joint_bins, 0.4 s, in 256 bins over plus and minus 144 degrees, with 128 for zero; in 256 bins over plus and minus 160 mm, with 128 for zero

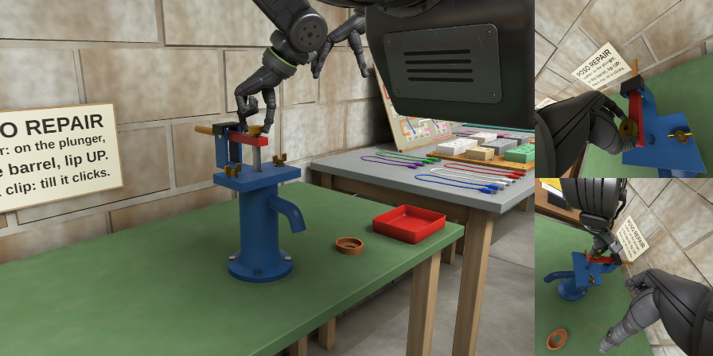R joints 95 61 -85 124 87 -60 17, 457 -141 392, 0 0 -100, 66 75 0, 81, tips 13 -10 103, 18 89 104, 3 90 105, -11 90 102, -24 88 86. L joints 119 10 -128 113 78 -76 138, 478 54 296, 0 0 -100, -80 -60 0, 16, tips 13 -20 104, 14 -60 105, 6 -38 53, -9 -35 48, -19 -34 43. Torso joints 795. Base. Camera -193 462 414, 81 -52 -27, -55 -84 -2

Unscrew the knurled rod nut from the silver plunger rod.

128 128 128 128 128 128 128 255 128 128 128 128 128 128 128 128 128 128 128 128 128 128 128 129 140 126 137 109 146 101 64 128 131 127 128 127 128 128 128 128 128 128 128 128 128 128 128 128 128 128
